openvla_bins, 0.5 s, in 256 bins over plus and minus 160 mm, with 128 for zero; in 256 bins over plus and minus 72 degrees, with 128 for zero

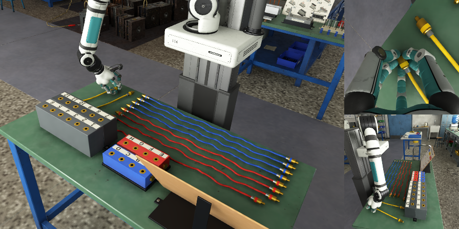R -289 -142 1532, 40 48 78, -67 74 -11, 26, tips 0 -18 147, 15 -5 147, 14 18 146, -13 18 147, -15 -5 148. Base. Camera 798, 6 -82 -57

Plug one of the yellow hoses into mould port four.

126 125 123 152 146 105 37 128 128 128 128 128 128 128 127 128 128 128 128 128 128 128 128 128 128
